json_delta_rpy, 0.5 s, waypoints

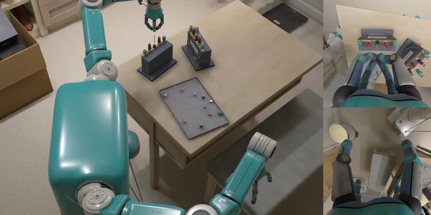R 528 -178 302, 0 0 -100, 0 100 0, 126, tips 0 -73 123, 72 0 123, 0 72 123, -72 0 123. L 271 676 252, 0 -1 -100, 5 100 -1, 7, tips 0 10 123, 10 0 123, 0 -11 123, -10 0 123. Base. Camera 173 -791 1514, 6 61 -79, 100 -8 1

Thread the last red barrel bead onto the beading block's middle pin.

{"right": {"position": {"x": 0.1, "y": -0.1, "z": -0.1}, "thumb": {"thumb_x": 0.0, "thumb_y": 0.1, "thumb_z": 0.0}, "middle": {"middle_x": 0.0, "middle_y": -0.1, "middle_z": 0.0}, "ring": {"ring_x": 0.1, "ring_y": 0.0, "ring_z": 0.0}}, "left": {"position": {"x": 0.4, "y": -0.5, "z": -29.0}, "grip": 0.00, "thumb": {"thumb_x": 0.0, "thumb_y": -8.8, "thumb_z": -4.9}, "index": {"index_x": -13.0, "index_y": 0.0, "index_z": -7.5}, "middle": {"middle_x": 0.0, "middle_y": 13.0, "middle_z": -7.6}, "ring": {"ring_x": 13.1, "ring_y": 0.0, "ring_z": -7.5}}, "base": {"forward": 0.2, "left": 0.0, "turn_left": 0.0}}
